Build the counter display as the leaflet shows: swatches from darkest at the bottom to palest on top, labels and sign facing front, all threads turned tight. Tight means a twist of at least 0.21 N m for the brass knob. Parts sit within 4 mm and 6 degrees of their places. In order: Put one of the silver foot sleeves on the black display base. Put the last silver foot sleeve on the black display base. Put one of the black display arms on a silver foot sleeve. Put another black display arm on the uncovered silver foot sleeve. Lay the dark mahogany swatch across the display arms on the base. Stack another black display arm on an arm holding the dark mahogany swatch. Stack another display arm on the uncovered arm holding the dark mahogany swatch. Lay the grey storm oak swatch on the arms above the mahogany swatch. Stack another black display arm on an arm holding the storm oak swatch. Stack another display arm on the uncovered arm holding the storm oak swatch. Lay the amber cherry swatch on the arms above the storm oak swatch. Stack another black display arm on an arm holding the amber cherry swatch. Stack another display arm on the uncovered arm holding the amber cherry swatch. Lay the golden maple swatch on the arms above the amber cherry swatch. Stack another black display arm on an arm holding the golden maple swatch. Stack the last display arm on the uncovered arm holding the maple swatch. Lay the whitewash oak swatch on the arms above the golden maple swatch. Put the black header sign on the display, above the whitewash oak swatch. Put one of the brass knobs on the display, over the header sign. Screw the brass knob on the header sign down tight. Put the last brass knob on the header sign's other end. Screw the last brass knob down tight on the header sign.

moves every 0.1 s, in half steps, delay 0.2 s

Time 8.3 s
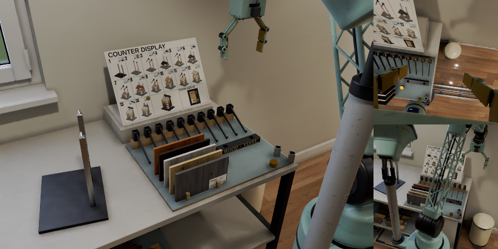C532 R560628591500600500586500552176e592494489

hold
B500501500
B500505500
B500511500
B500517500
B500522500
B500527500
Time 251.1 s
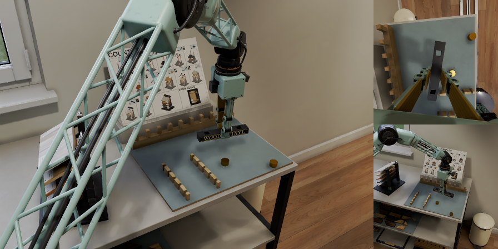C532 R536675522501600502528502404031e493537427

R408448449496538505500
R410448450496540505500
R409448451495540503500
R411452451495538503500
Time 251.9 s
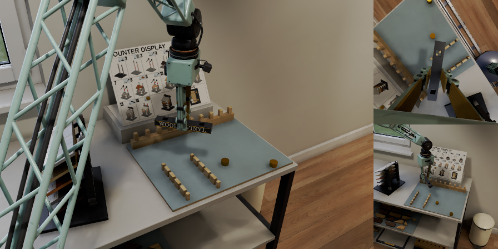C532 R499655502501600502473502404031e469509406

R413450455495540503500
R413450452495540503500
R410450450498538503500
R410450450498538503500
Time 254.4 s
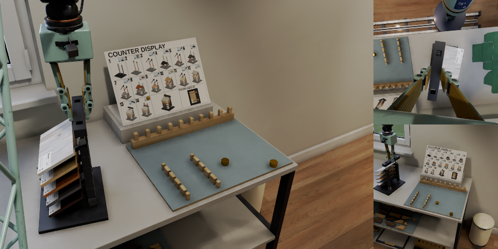C532 R426626462500600500405500470031e435482360

R500522500
R500524500
R500526500
R500524500
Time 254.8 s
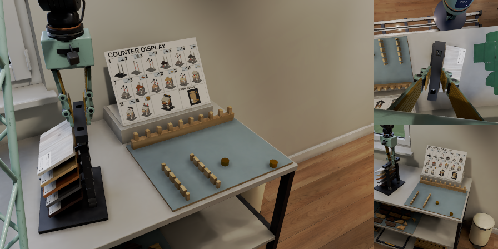C532 R427630462500600500405500470031e434483362

R500520500
hold
hold
hold
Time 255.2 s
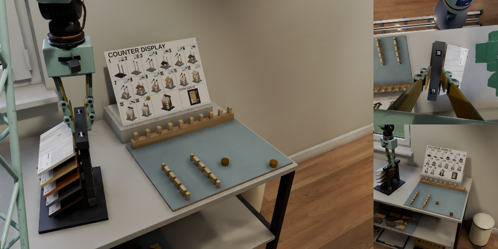C532 R426635462500600500405500469031e434484365

R500502500500500500511
hold
hold
hold
hold
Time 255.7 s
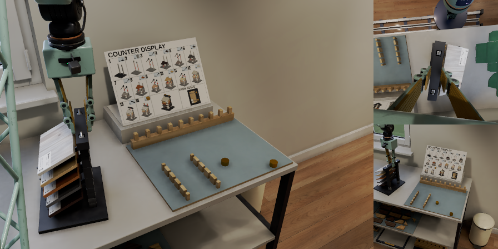C532 R426635462500600500405500469031e434484365

hold
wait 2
R500480500
R502460501500498500500
R506444502500494500500
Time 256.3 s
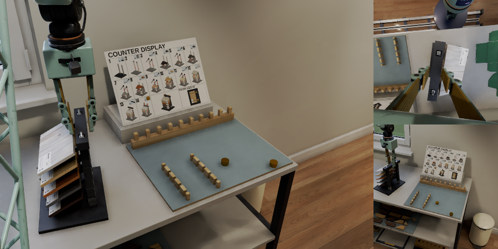C532 R426636462500600500405500469042e434484365

R515450507500490500500
R540464516500484500500
R569482526498478499500
R590506535497472500500
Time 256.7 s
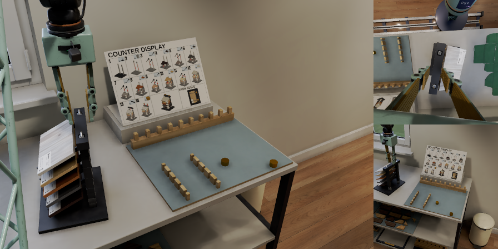C532 R428626463500600501406500466042e435482360

R597524535498466499500
R597536538501462498500
R593542537501462498500
R588544533501462496500
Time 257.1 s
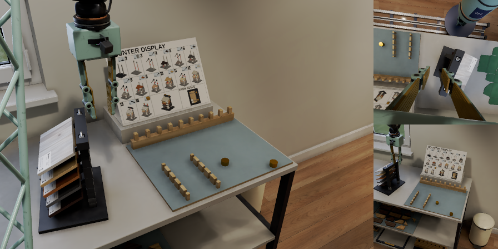C532 R444626469499600500414499448042e441484366

R585546531501462496500
R581544530504462495500
R581544530504462495500
R576542529502462497500
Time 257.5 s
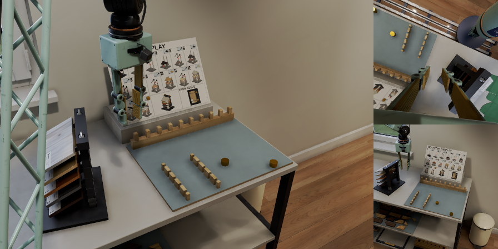C532 R463634476498600499432498427042e449489377

R575542531502460497500
R576542529502460497500
R575540528502462497500
R576540529502462497500
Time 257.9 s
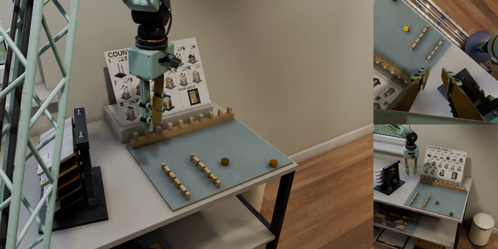C532 R479643482498600499455498411042e457494386

R576542529502462497497
R576542529502462497500
R578544530502462497500
R579544532502462497500
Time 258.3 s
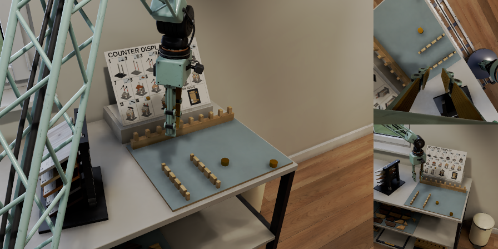C532 R495651487498600499482499402042e466501395

R582544531504462495500
R584548532504462495500
R584550532502462497500
R588554536502462497500
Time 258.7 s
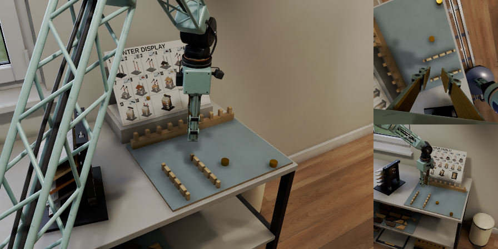C532 R511660493499600499509499400039e476509404

R590558535502464497500
R582558531502468497500
R570560527504472498500
R548554520505480497500
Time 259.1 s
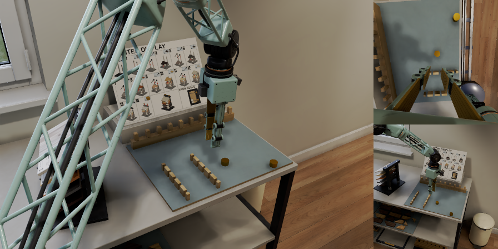C532 R529671500499600499536499407039e488521413

R530546511504488495500
R511530506504494495500
R503518502
R500506500
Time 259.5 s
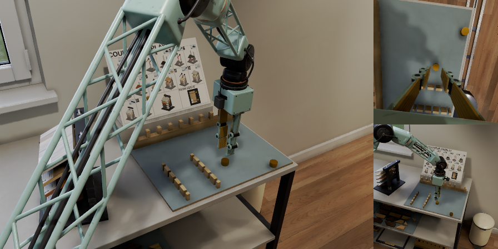C532 R540682504498600499550500413039e496530419

hold
R500500500
hold
hold
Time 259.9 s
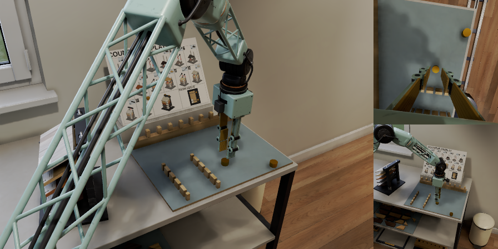C532 R541685504500600500551500414039e496531419

hold
R498512499
R498524499
R498532499
R498530499
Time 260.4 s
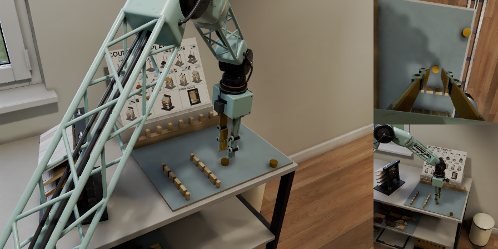C532 R541685504500600501551500414039e496531419

R500530500
R500528500
R500524500500500500500
R500520500
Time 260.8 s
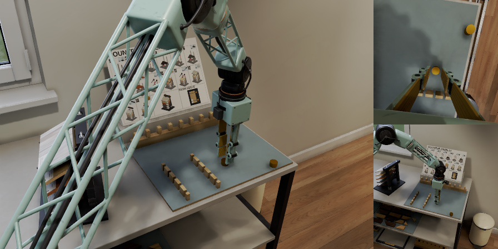C532 R541692504500600500551500414039e497534422

hold
hold
R500500500
R500502500500500500477
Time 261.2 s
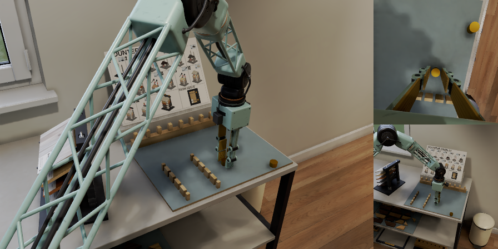C532 R541696504500600500551500414039e498536423

hold
hold
hold
hold
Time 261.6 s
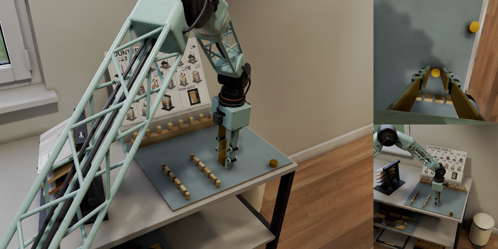C532 R541696504500600500551500414039e498536423

hold
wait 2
R497482500500498500500
R493462499500496500500
R475442493500488500500
